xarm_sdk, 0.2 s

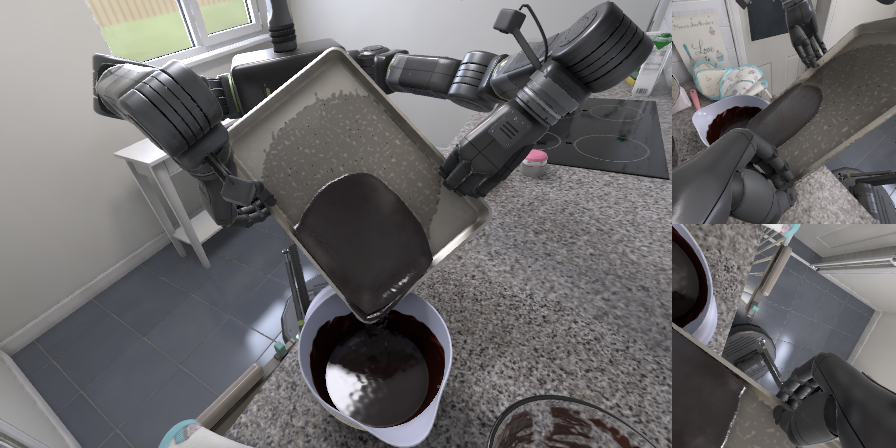R 490 -101 263, -58 60 -55, -1 -68 -73, 0, tips 16 44 122, 19 61 125, 3 56 124, -12 55 121, -28 57 109. L 522 194 263, -58 -10 -81, -42 89 20, 3, tips 15 -38 123, 20 -55 124, 4 -56 123, -13 -56 122, -28 -57 109. Camera 951 -54 543, -79 9 -61, 21 97 -13
right.set_servo_cartesian([489.9, -101.0, 262.6, -126.9, 23.4, 27.3])
right.set_gripper_position(0)
right.move_thumb(15.6, 44.4, 121.7)
right.move_index(19.1, 61.5, 124.8)
right.move_middle(3.4, 56.1, 124.4)
right.move_ring(-12.3, 54.9, 121.2)
right.move_little(-28.2, 57.0, 109.2)
left.set_servo_cartesian([522.3, 194.5, 262.7, 166.2, -34.0, -147.0])
left.set_gripper_position(27)
left.move_thumb(14.9, -37.5, 123.2)
left.move_index(20.4, -55.2, 123.7)
left.move_middle(4.2, -56.1, 123.3)
left.move_ring(-12.6, -55.8, 121.5)
left.move_little(-27.6, -56.6, 109.3)

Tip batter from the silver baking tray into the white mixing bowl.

right.set_servo_cartesian([490.2, -99.8, 265.2, -126.9, 23.4, 27.2])
right.move_thumb(16.1, 64.4, 111.7)
right.move_index(20.4, 45.1, 118.7)
right.move_middle(5.0, 43.4, 117.7)
right.move_ring(-12.5, 52.4, 120.3)
right.move_little(-28.1, 56.4, 109.0)
left.set_servo_cartesian([521.8, 193.4, 265.0, 166.3, -33.9, -147.0])
left.set_gripper_position(0)
left.move_thumb(19.3, -64.1, 110.5)
left.move_index(20.5, -42.7, 118.0)
left.move_middle(4.5, -51.1, 120.8)
left.move_ring(-11.5, -51.4, 119.8)
left.move_little(-27.5, -56.8, 109.3)
